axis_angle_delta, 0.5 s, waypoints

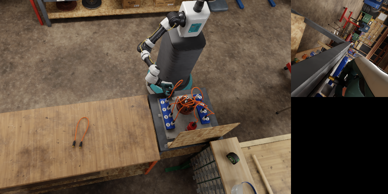R 567 -276 890, 91 32 -27, -38 91 -17, 2, tips 18 34 105, 19 58 106, 7 44 72, -9 40 64, -21 39 57. Base. Camera 1263 -779 2387, -42 17 -89, 19 98 10

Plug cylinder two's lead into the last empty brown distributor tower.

position: -0.1 0.0 0.4; gripper: 0.0; thumb: 0.4 2.9 -1.9; index: 0.7 -2.8 -2.2; middle: 0.0 0.0 -0.6; ring: -0.1 0.0 -0.6; little: 0.1 0.1 -0.4
base: 0.0 0.0 0.0
